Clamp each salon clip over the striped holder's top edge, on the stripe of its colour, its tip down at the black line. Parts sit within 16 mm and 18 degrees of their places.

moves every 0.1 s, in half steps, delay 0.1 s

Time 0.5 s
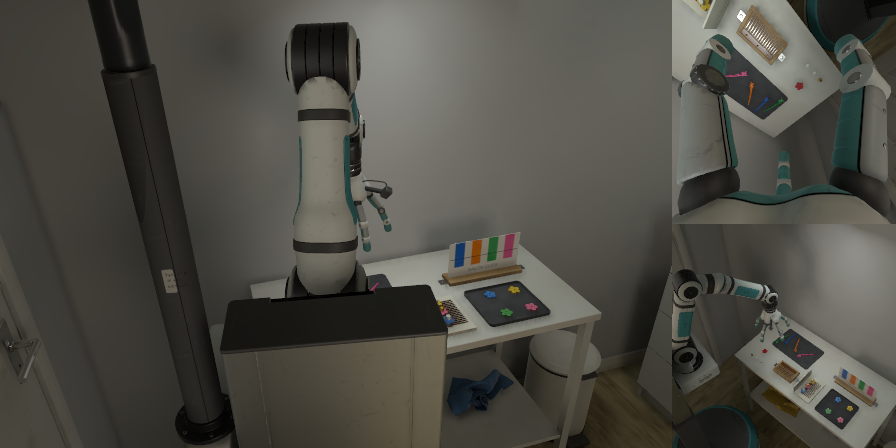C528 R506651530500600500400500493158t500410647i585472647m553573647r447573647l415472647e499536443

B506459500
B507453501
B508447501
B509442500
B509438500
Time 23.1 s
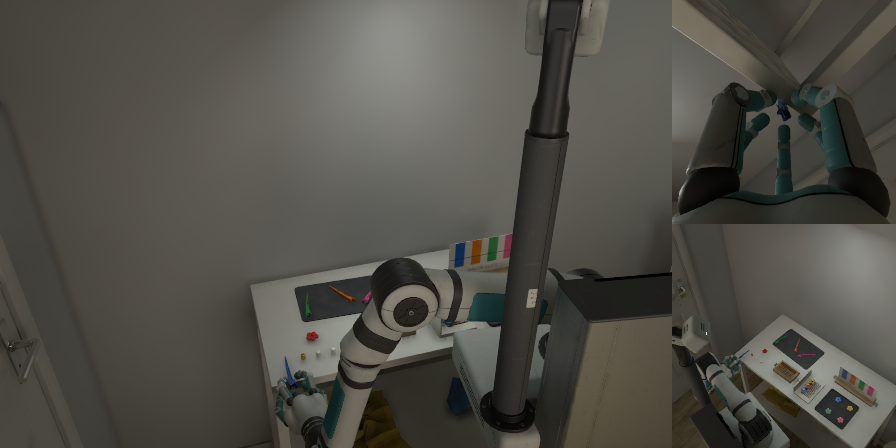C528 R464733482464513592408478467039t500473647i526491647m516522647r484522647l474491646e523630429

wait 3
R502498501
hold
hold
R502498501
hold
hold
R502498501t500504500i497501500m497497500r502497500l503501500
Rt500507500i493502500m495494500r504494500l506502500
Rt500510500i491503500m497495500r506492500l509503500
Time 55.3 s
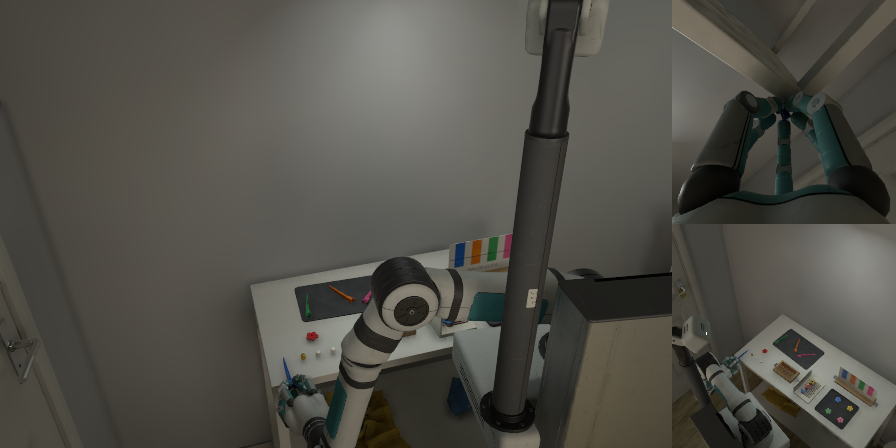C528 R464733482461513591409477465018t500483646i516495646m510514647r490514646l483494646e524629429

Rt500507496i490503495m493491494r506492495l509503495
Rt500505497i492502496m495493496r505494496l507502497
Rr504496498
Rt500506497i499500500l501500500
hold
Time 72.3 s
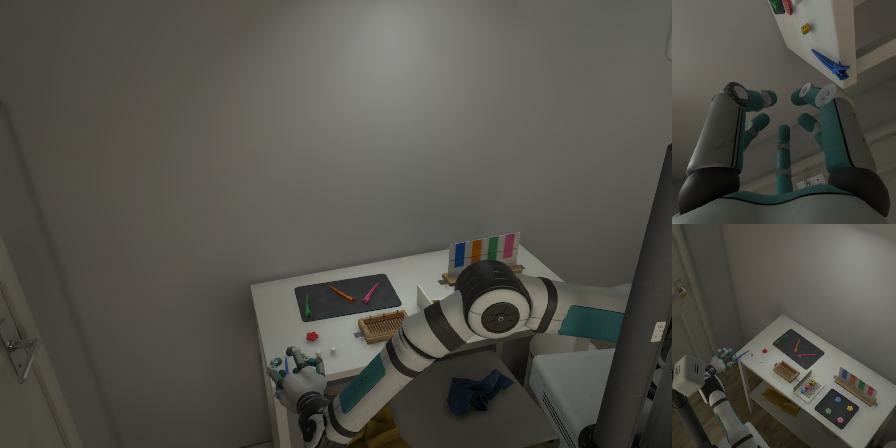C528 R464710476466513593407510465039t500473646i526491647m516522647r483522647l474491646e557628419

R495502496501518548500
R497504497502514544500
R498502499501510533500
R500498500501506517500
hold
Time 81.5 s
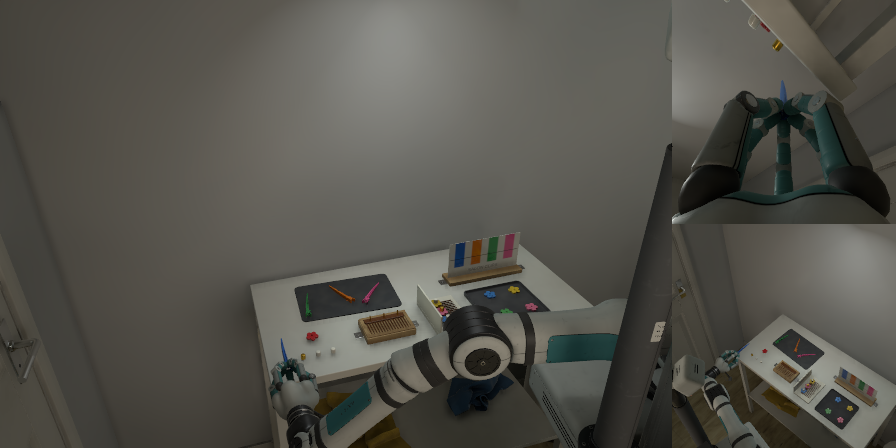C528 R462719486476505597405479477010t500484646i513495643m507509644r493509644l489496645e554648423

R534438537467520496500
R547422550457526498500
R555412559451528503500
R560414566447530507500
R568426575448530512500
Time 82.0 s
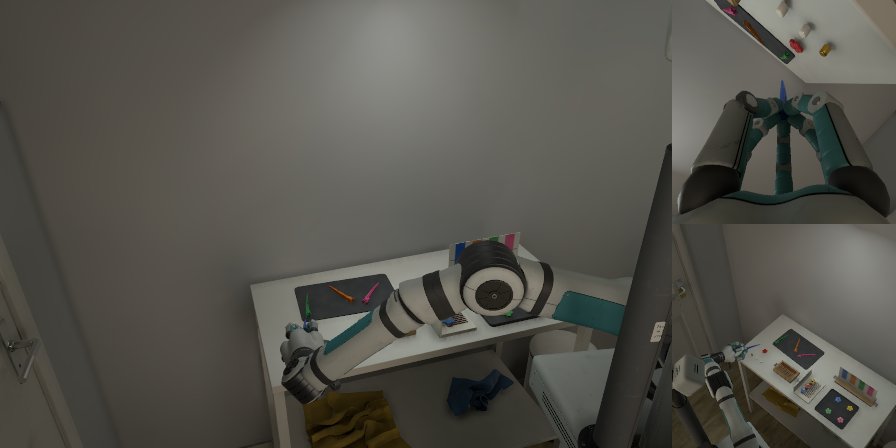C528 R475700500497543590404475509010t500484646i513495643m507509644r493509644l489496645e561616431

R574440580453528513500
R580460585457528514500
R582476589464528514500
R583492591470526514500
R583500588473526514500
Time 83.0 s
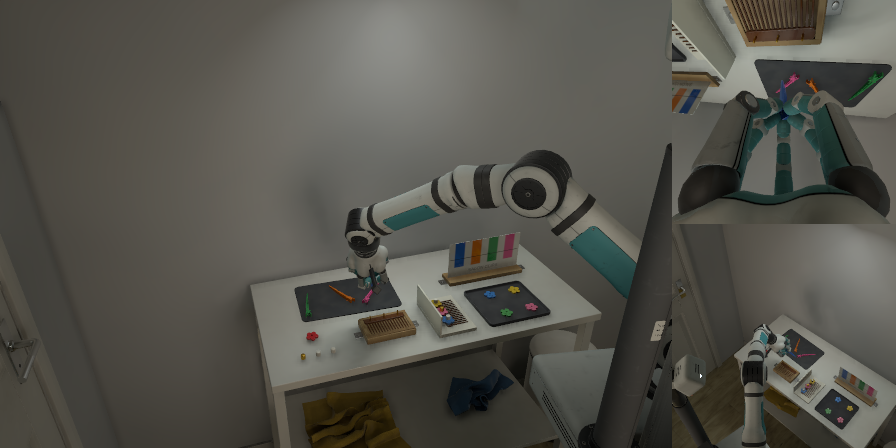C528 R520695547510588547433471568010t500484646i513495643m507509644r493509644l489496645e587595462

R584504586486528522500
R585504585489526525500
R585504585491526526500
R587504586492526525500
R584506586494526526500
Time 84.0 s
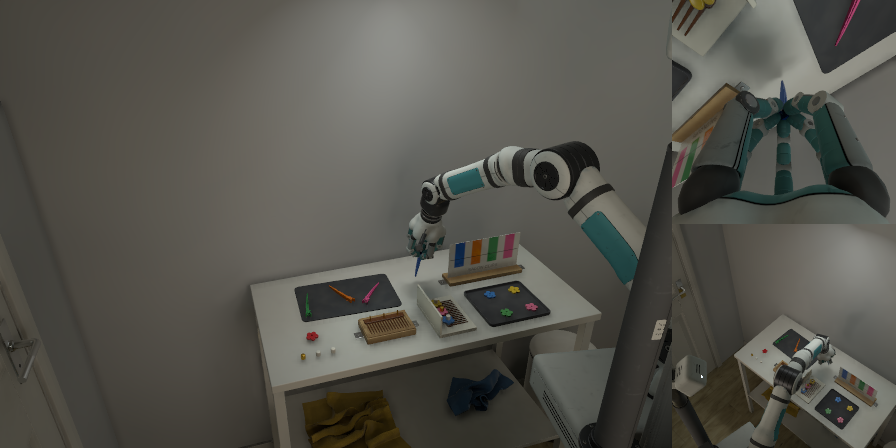C528 R555704585489594531479467592010t500484646i513495643m507509644r493509644l489496645e607601485

hold
hold
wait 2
R503498497
R504496495
hold
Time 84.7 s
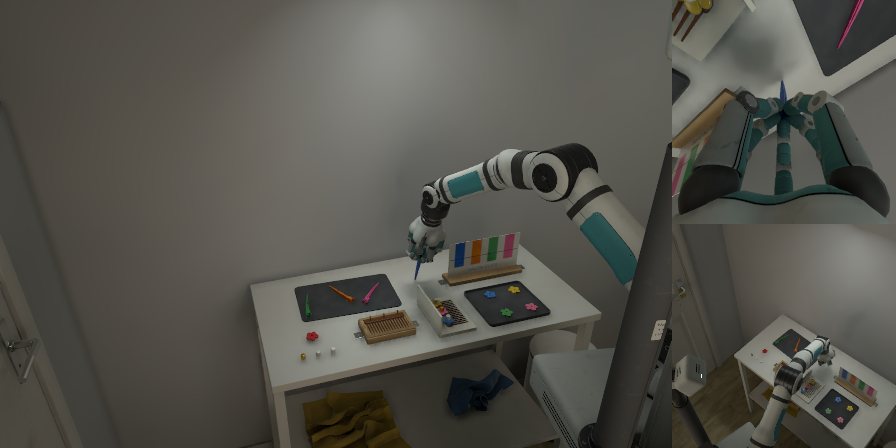C528 R555705585489594531480467592010t500484646i513495643m507509644r493509644l489496645e607601485

hold
hold
R501500498t500523485m489484488r510485489
hold
Rm489484487
R503498497t500522485r510484488
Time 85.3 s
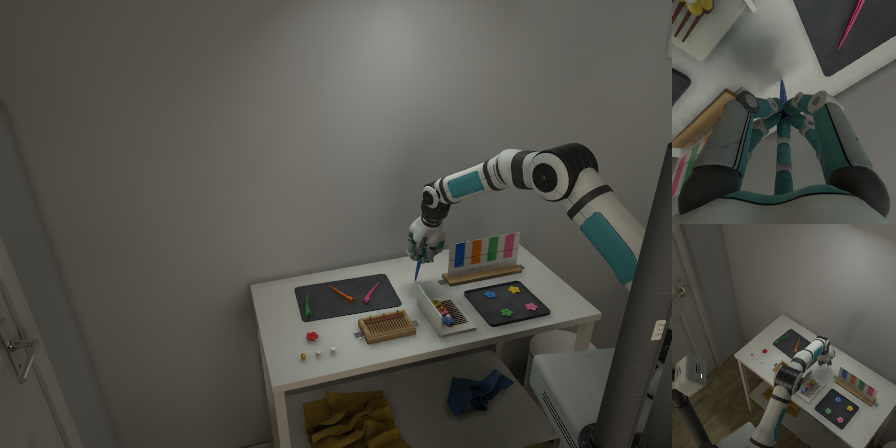C528 R555706585489594531480467592011t500484646i513495643m507510645r493510644l489496645e607601485

hold
hold
Rt500511497
Rt500509500
hold
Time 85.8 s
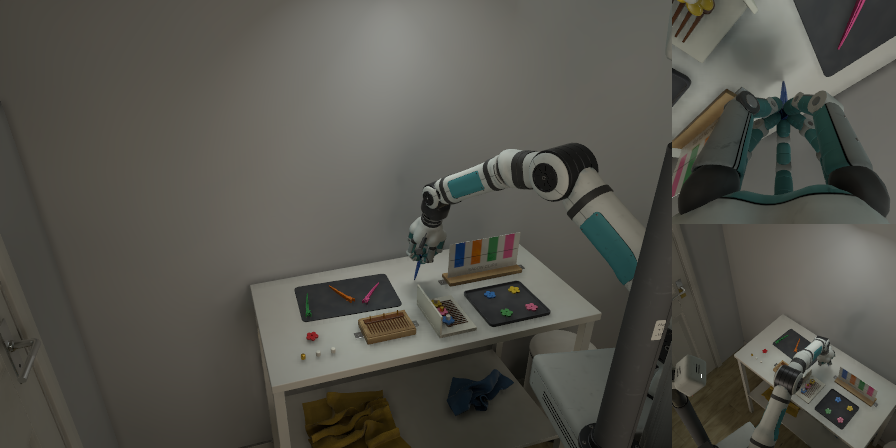C528 R555706585489594531480467592008t500481649i514494643m506506642r493505642l489496645e607601485

Rt500510499m491488490r509489491l502502498
Rt500513497i496502498m491489490r509490491l501503499
Rt500518492i494503496l501503499
hold
hold
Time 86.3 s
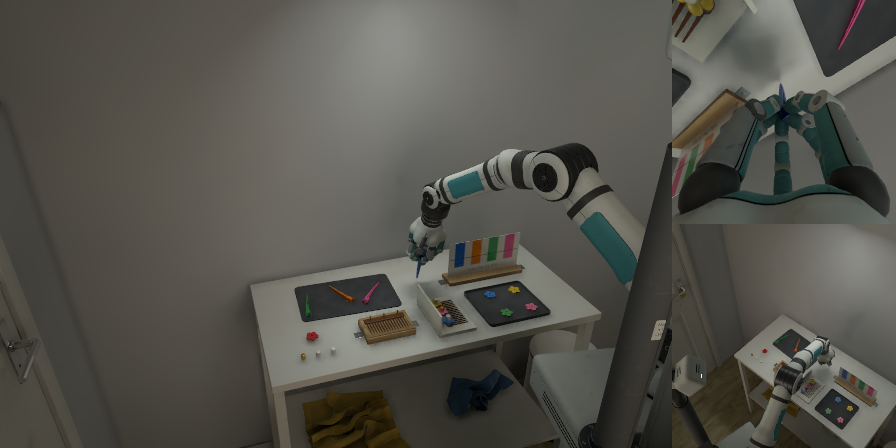C528 R555706585489594531480467592004t500483651i515495643m505504641r494503641l488493645e607601485

Rt500508494i497501499
Ri496501498m493491492r506493494
Rt500511492i494502498
Rt500519489i493503497
R500494497t500525484i491503496
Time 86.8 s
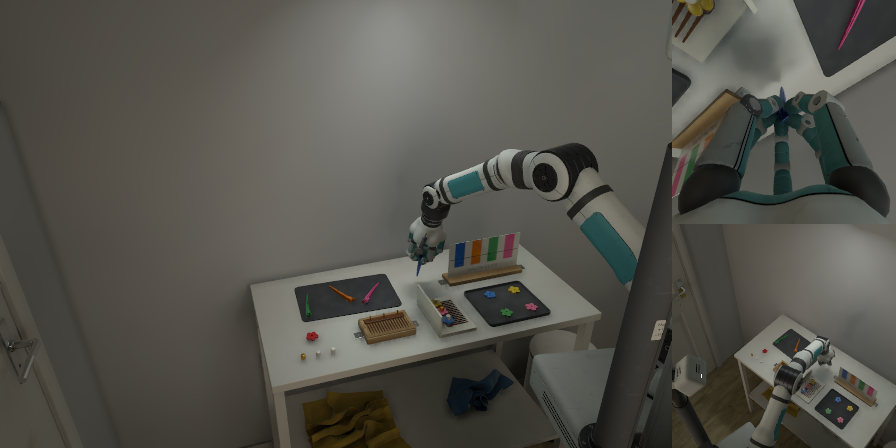C528 R555706585489594531480467592004t500483649i514496643m505503641r494503641l488493645e607601485

R492480488498498499500t500523486
R479466475500494497500
R456466447501486493500t500505499i499498499
R434472423502482488500t500508499i499496499
R421474413502478488500t500512497i499495498
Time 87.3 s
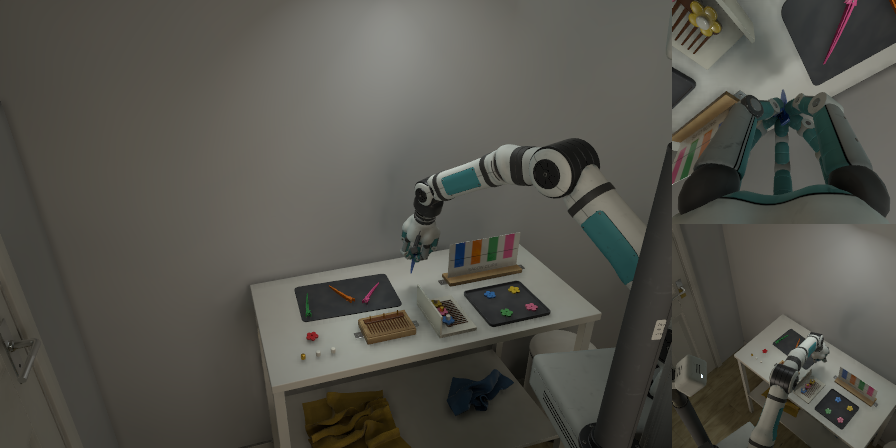C528 R545699574491595531469468590004t500484649i514495643m505504641r493504642l487493645e603596478

R423474412502478488500t500516494i498496497
R423474412505478488500t500521489i496498497
R421474410505478488500t500522486i495501497
R421474410506478490500
R423474412506476492500
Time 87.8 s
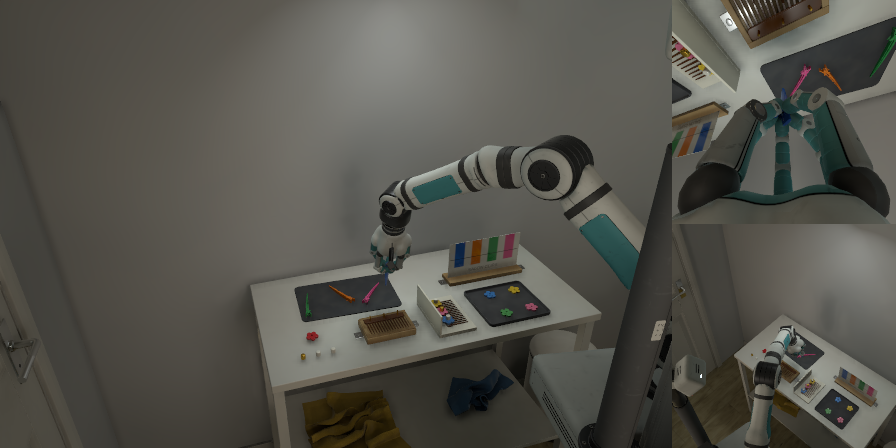C528 R523693550495594534448469579003t500487649i513492641m506506642r493505642l487494645e594591465

R423474412506476492500
R423474412509478492500
R423476412511478493500t500504496i499505501
R423476412509478495500t500506494i497509500m495493495r505493495
R423474412511478496500t500509493i497511500
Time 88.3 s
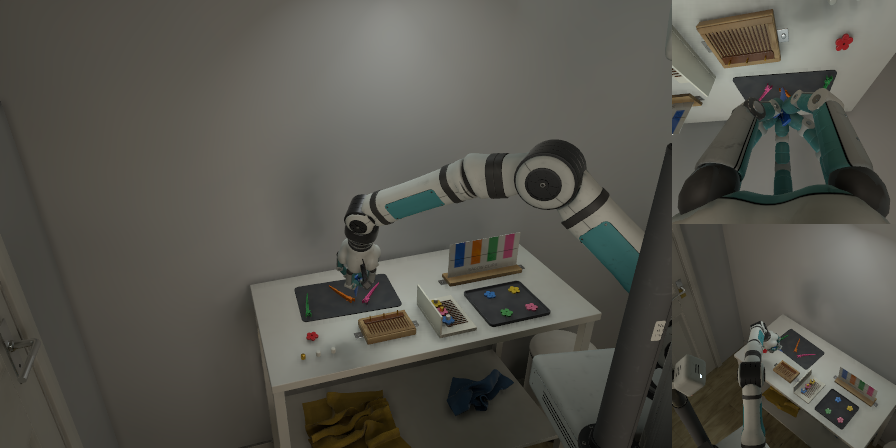C528 R501686526493591540430467563004t500484649i515495643m506504641r493504642l487494645e587589453

R424474410513480497500t500516489i496510498
R422474409513480497500t500519489i494505497m495494495
R423476412513480500500t500518491i496498498
R423478412513480500500
R424480410516480500500
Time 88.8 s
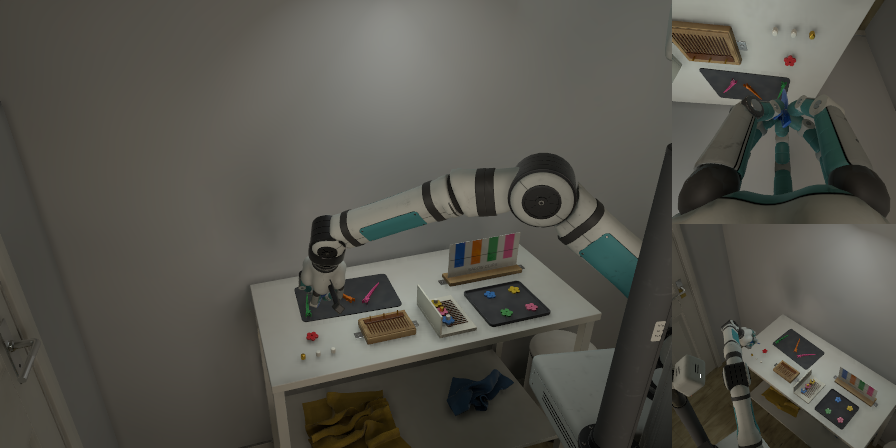C528 R479680501486586549419462544004t500488647i515499644m505506642r493505642l487494645e579591441

R426500411524482497500
R429528417533484491500t500502499i498497498
R445568435544486485500t500504499i498494498
R465598458554488480500t500507498i497491498
R485616480556490479500t500512495i496493496
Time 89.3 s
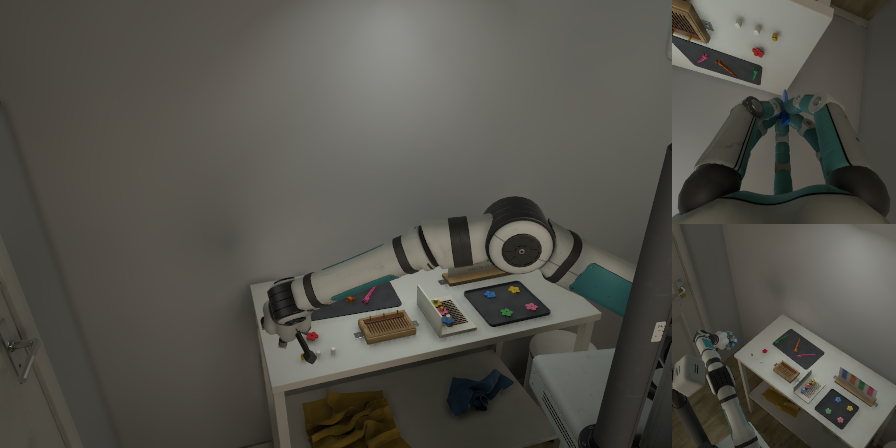C528 R462692483486566574409462517004t500486649i515492643m506505642r493505642l487494645e564610428

R498620493557490482500t500515492i494497496
R504618498554488488500t500517489i494503496
R506612500552486494500
R506600500544486498500
R506588500536486501500
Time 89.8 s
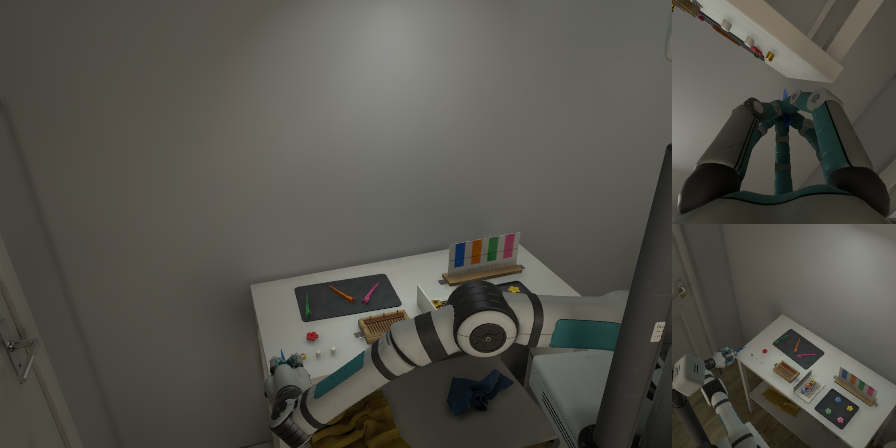C528 R461722482482525595405470490003t500489647i513491641m507507642r493505642l487494645e554645421

R504560501522490502500
R504534501509496502500
R503512500
hold
R502498501
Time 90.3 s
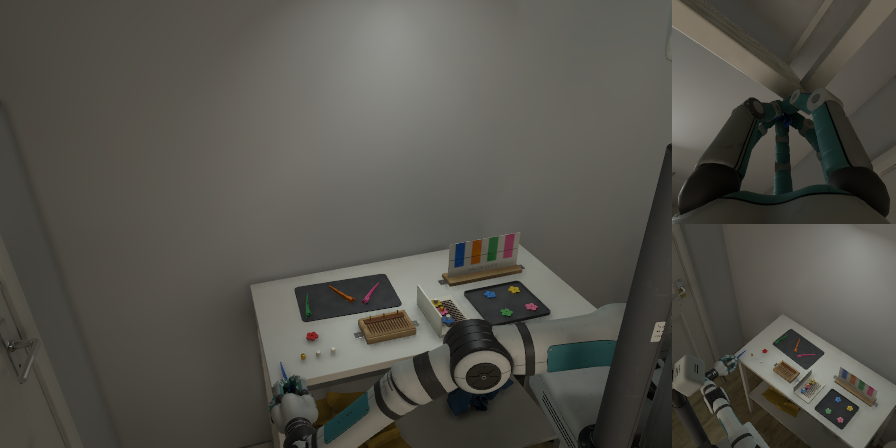C528 R461732482478515596406470483003t500489647i513491641m507507642r493505642l487494645e554657421

hold
Rt500501500i500503501m495493495r504494496l502502499
Ri500502500m498497498r502497498l501501499
Rt500501500i500500499m500501500r500501500l499500500
Rt500501499i500500499
Ri500499499m500501500r500501500
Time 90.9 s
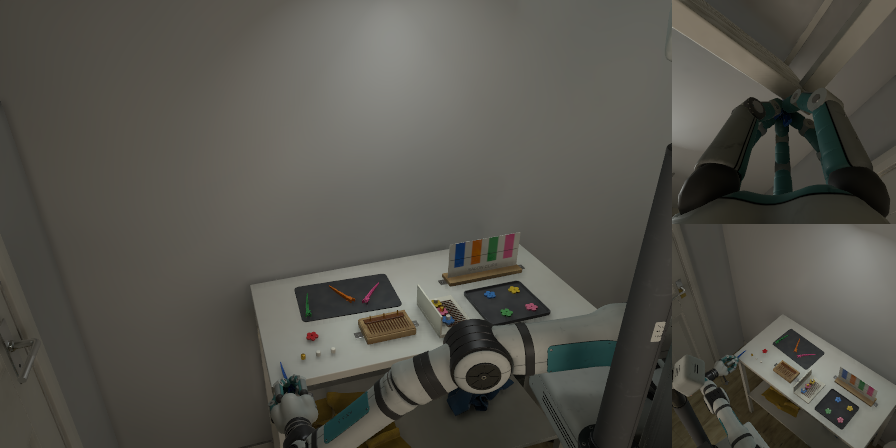C528 R461732482478515596406470483006t500487648i514491642m507508643r493506643l486494646e554657421

Rt500500499i501499500m501501500r499501500l499500500
Rt500498499i502499500m501502500r499502500l498500500
Rt500493499i507499502m504506501r496506501l494499500
Rt500487499i514498503m508511502r493511503l490498500
Rt500487500i517498504m508513503r492513503l489497501
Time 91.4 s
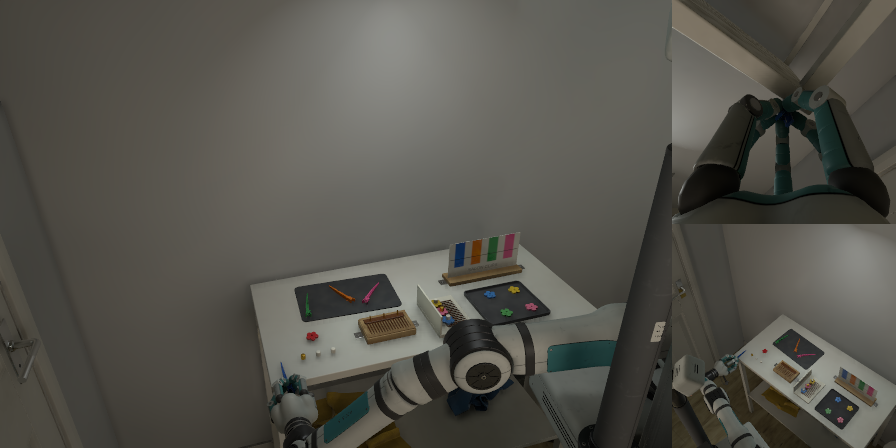C528 R461732482478515596406470483015t500482647i518490643m510512643r490510643l482493646e554657421

Rt500492500i513499503l492498501
Ri507500502m503505502r497506502l497500501
Ri502501501m501501501r499503501
hold
Ri498501500
Rr500501500
Ri497501500
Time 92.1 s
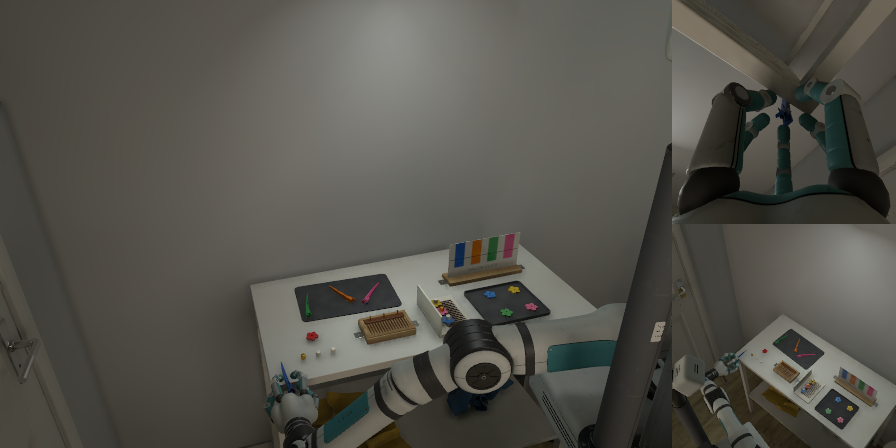C528 R461732482478515596406470483039t500472647i531490646m517523646r484522646l474492647e554657421

Ri497501500
Ri497501500
Ri497501500
Ri497501500
hold
R503498503
hold
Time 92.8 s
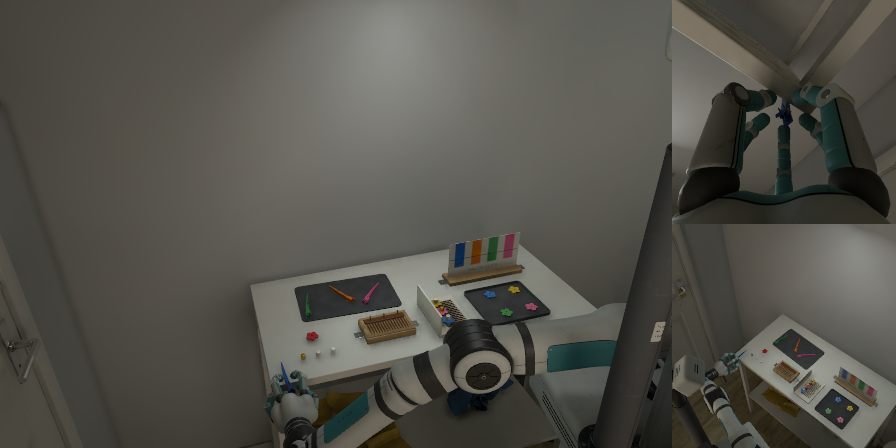C528 R461732482478515596406470483040t500472647i527491646m517523646r484522646l474492647e554657421

hold
hold
R508486481
R512468463
R510430469
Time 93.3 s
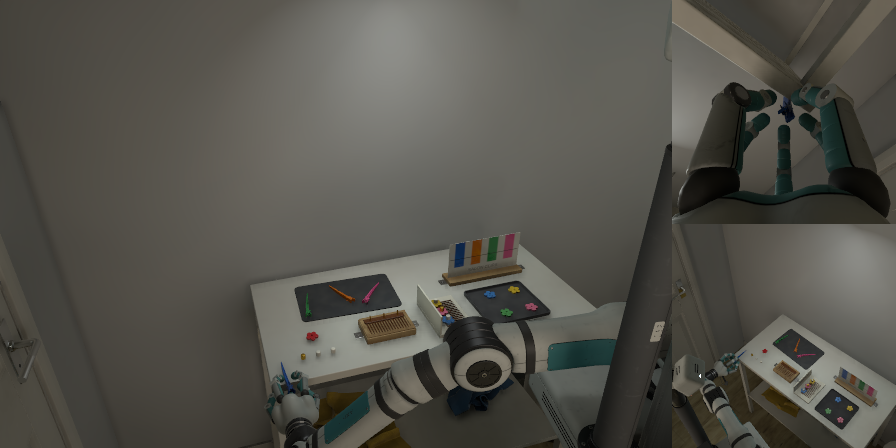C528 R462729478477515596406470483040t500472647i526491646m517522646r484522646l474492647e554652419

R507402485
R504408495
R503434497
R501464498
hold
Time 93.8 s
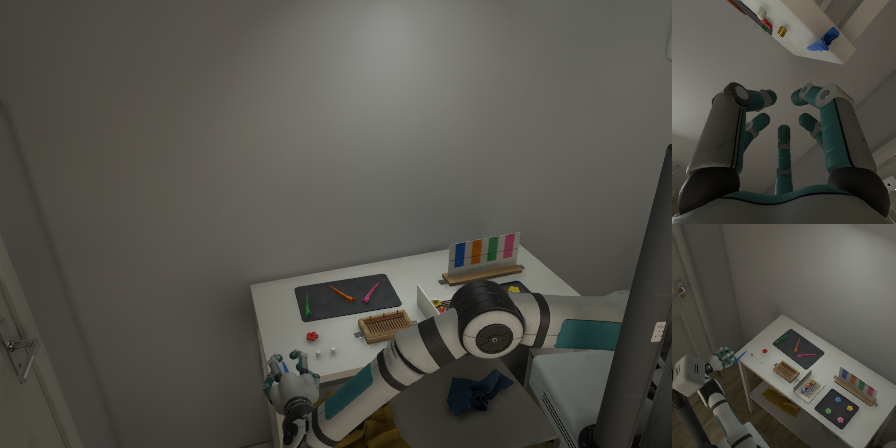C528 R463710476477515596406470483040t500472647i526491646m517522646r484522646l474492647e555634418

hold
hold
Rt500497501i505499502m501502501r498503501l495498501
Rt500482505i519494505m510514505r489514505l473491505
Rt500460505i558481500m521530505r478530505l448483502
Rt500450500i575475485m531543500r469543500l430477488
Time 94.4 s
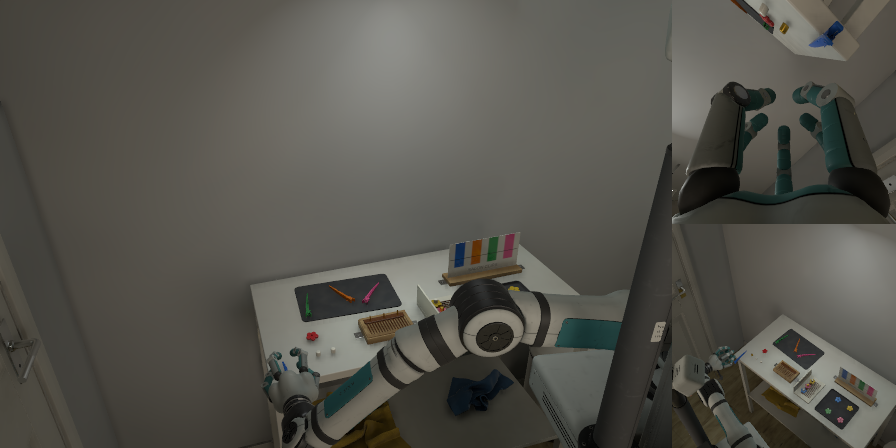C528 R463710476478515596406470483059t500461650i538488650m522530650r478530650l460487651e555634418

Rt500458495i563479479m525535496r475535496l441481480
Rt500475494m517524494r483523494l468490485
Rt500488496i515496489m508511496l487496492
Ri506498495l491497493
Rl493497494
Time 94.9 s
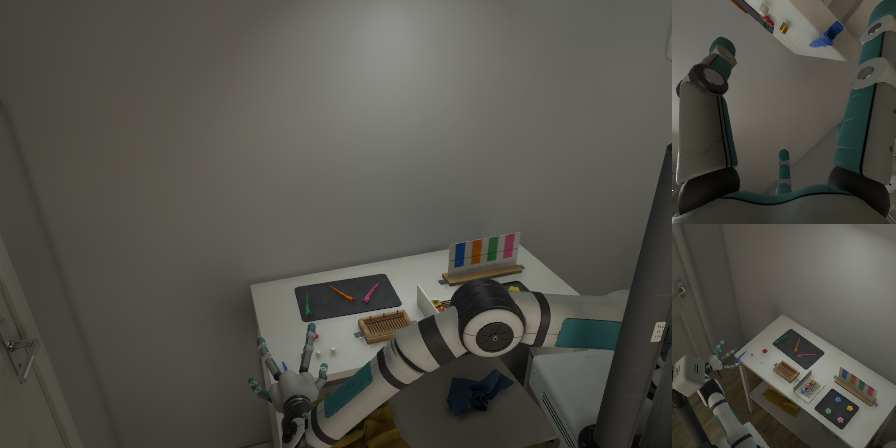C528 R463710476478515596406470483158t500410647i611464631m552572647r448571647l393466635e555634418

Rt500501500
R503498500499500507500t500508501i501500499m498497500r502497500
R506498500499502520500t500511501m496494500r505494500l499500499
R508500496496502536500t500512500m494492500r506492500
R509502492493502552500t500509500m494492500r506492500
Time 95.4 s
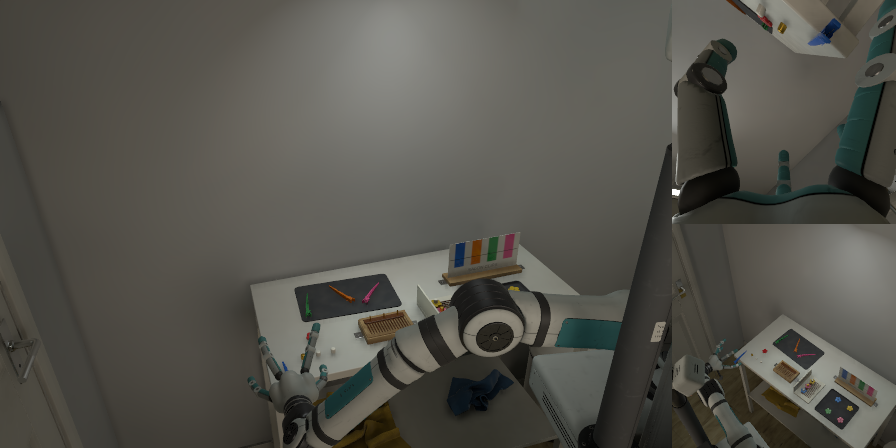C528 R463710476477513596410460484150t500418647i613463629m549568647r451567647l388463630e555634418

R509502492491502563500t500506500m494492500r506492500
R511502493492500566500t500505500m494491500r506492500
R514502493490500565500t500505500m494491500r507491500
R512502492489498566500t500506500m494491500r507491500
R511502491489498566500t500506500m493491500r507491500
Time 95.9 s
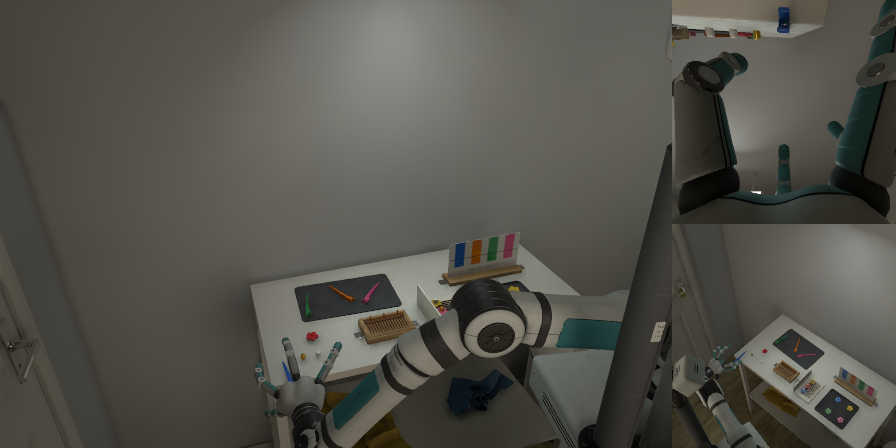C528 R466710474471506596448415490121t500429647i613463629m540555647r460555647l387463629e556633417

R511502493487496565500t500507500m493491500r507491500
R509502495488496555500t500507500m493491500r507491500
R508500496491496542500t500508500m493491500r507490500
R507500498494498526500t500508500m493491500r507490500
Rt500508500m493490500r507490500
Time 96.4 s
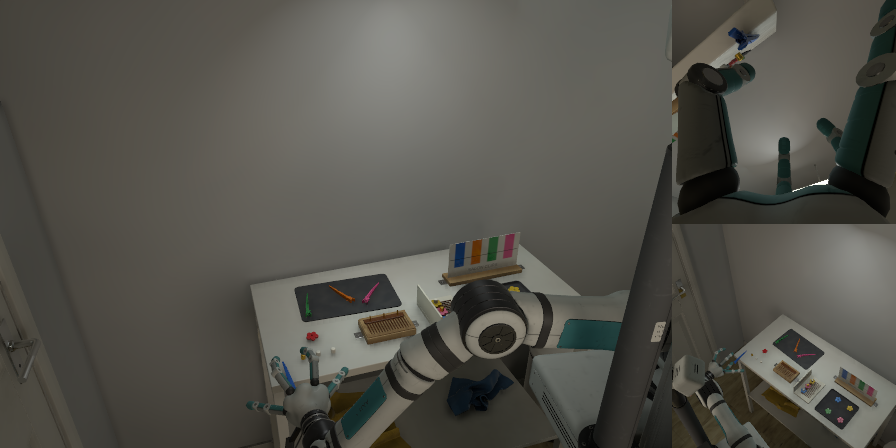C528 R467711472466501594496400499092t500440647i613463629m530542647r471541647l387463629e556633416

R503498500500500503500t500509500m493490500r507490500
Rt500510500m493490500r507490500
Rt500510500m493490500r507490500
Rt500511500m494491500r503495500
Rt500511499m497495499r503495499
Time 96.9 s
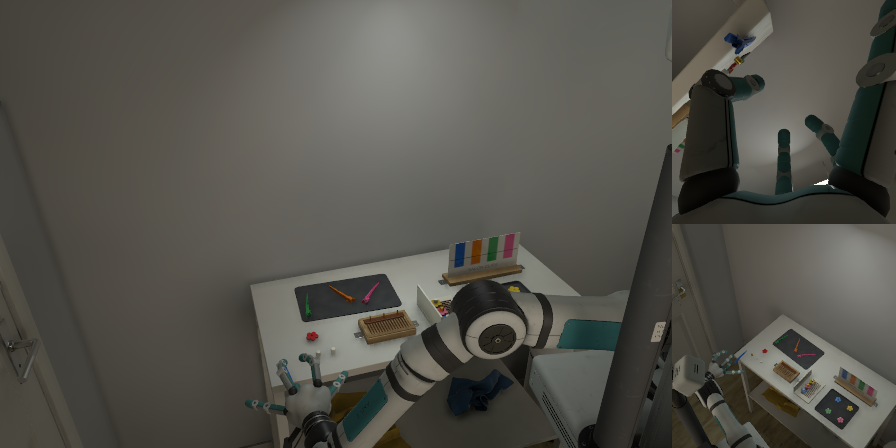C528 R468711472466500594499400500059t500455647i613463629m520527647r481527647l387463629e556634416

Rt500511499m497496499r503496499
Rt500511500r502497500
Rt500502499m498498499r502498499
Rt500510496i496501503m494491496r507491496l503501503
Rt500502500i500499500m500500501r501500500l500500499
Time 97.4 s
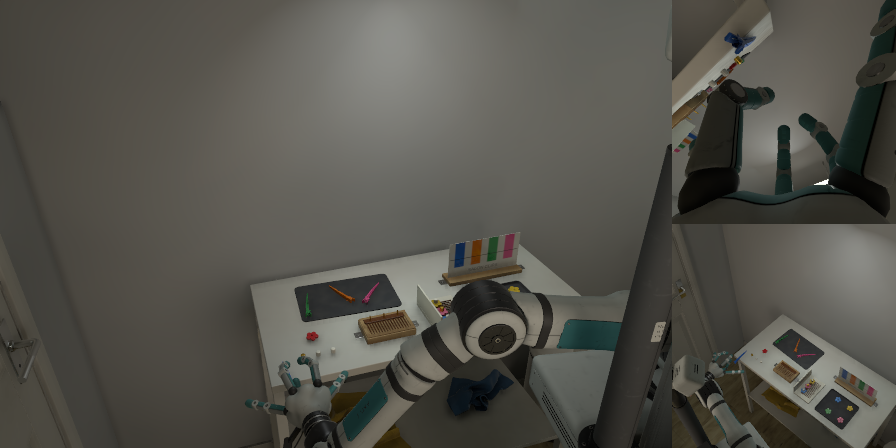C528 R468711472466500594499400500042t500468646i613463629m516522646r484522646l387463629e556634416

Rt500502501i501500499r499502501
Rt500498501m501502501r498502501l499500499
Rt500509496i497501503m495494496r504494497l500500499
Rt500501501i501500500m501501500r499501501l496499496
Rl496499496
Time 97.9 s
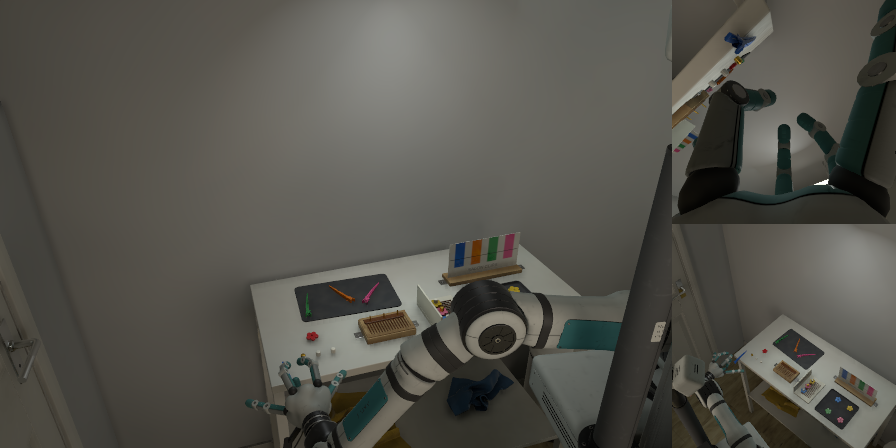C528 R468711472466500594499400500030t500476644i612464630m513518644r487518645l391465633e556634416

Rl496499496
hold
hold
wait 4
R502518501497500500500
R500542503497502500500
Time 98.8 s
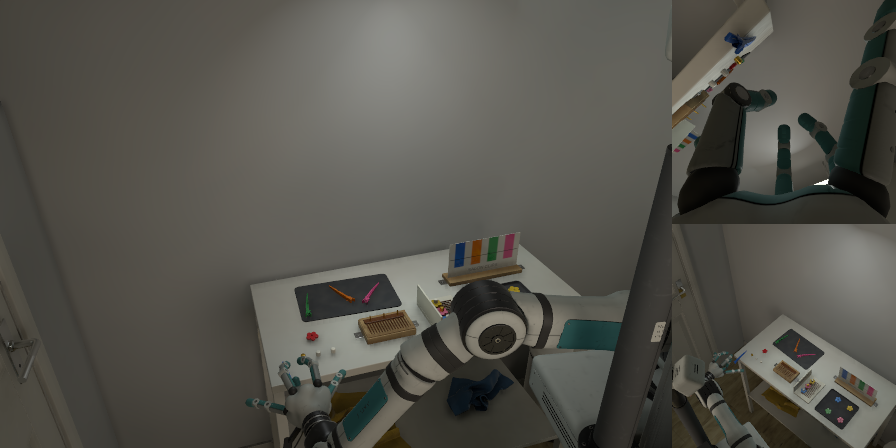C528 R467712472466500594499400500039t500472647i612464630m516522646r484522647l392465633e555635416

R499564504499504502500
R498576509497504503500
R497568516
R495552522499500502500
R495532525
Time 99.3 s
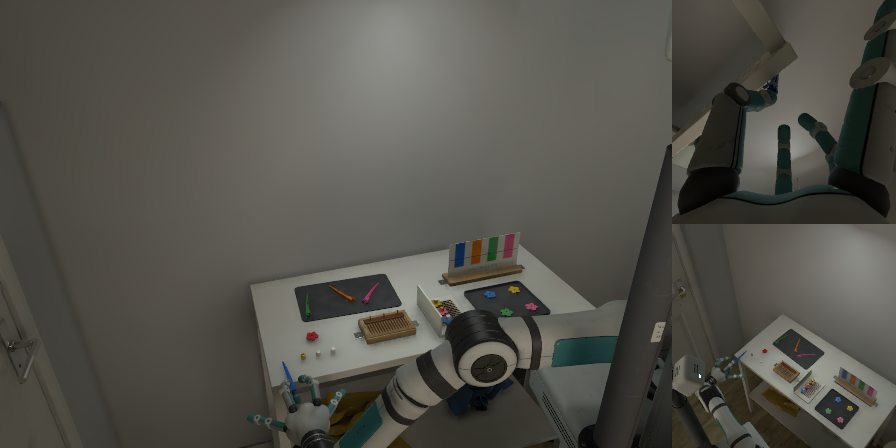C528 R466729475469502595501400502039t500472647i612464630m516522646r484522647l392465633e554653418

R496516523
R497504513
R499500504
hold
hold
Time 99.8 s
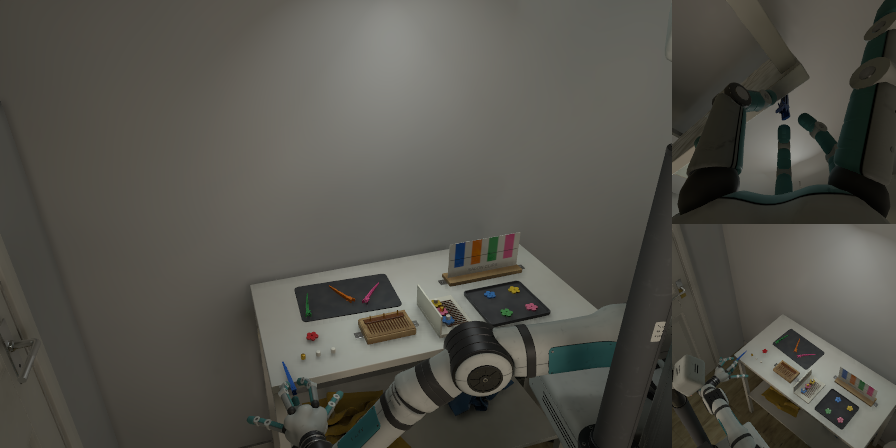C528 R465733479469502595501400502039t500472647i612464630m516522646r484522647l392465633e554657420

Rt500503500m499499500r501498500
R504498498t500506500m497496500r503495500
Rt500509500m495493500r505493500
Rt500506500r503495500
Rt500506500r504495500
Rt500502499m500500499r501499499l496498496
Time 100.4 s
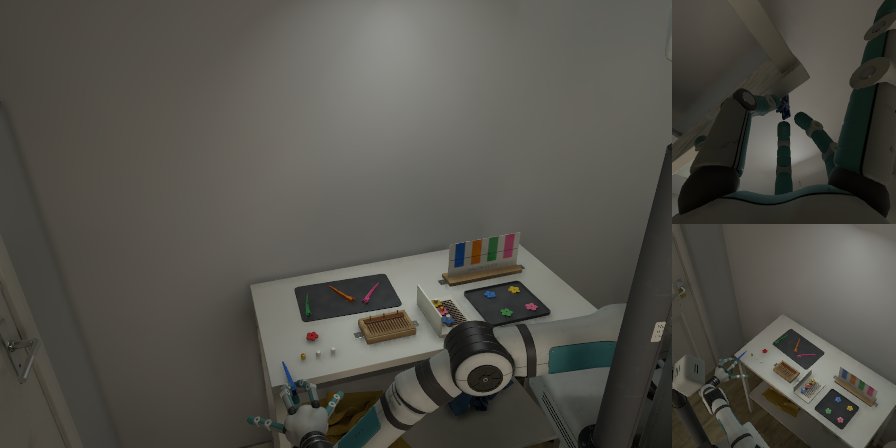C528 R465733478469502595501400502023t500481647i612464630m512516647r488516647l392465633e554657419

Rt500505498i500500499m498497499r503496498l497499497
Rt500501500i501499499m499499501r501498500l496498496
Rt500501500m500501500r501500500
Rt500503499i502499498m499499499r502498499l497499497
Rt500508496i497501502m496495497r504494497l501501501
